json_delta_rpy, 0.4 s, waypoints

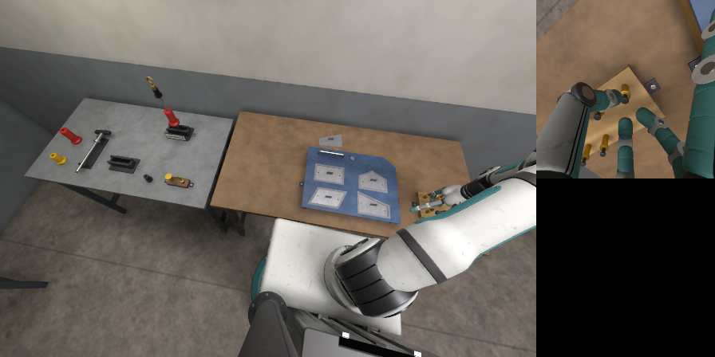R 427 -418 91, 0 0 -100, 100 4 0, 25, tips 0 -20 146, 111 -36 131, 12 17 147, -12 17 147, -113 -36 129. Base. Camera 3 198 922, 43 10 -90, 22 -98 0

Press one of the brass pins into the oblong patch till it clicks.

{"arm": {"position": {"x": 0.5, "y": -0.4, "z": -7.4}, "thumb": {"thumb_x": 0.0, "thumb_y": -0.1, "thumb_z": 0.0}, "index": {"index_x": 3.1, "index_y": -0.9, "index_z": -3.2}, "middle": {"middle_x": 0.4, "middle_y": 0.4, "middle_z": -0.4}, "ring": {"ring_x": -0.1, "ring_y": 0.4, "ring_z": -0.3}, "little": {"little_x": 0.1, "little_y": -0.1, "little_z": 0.2}}, "base": {"forward": 0.2, "left": 0.8, "turn_left": 0.0}}
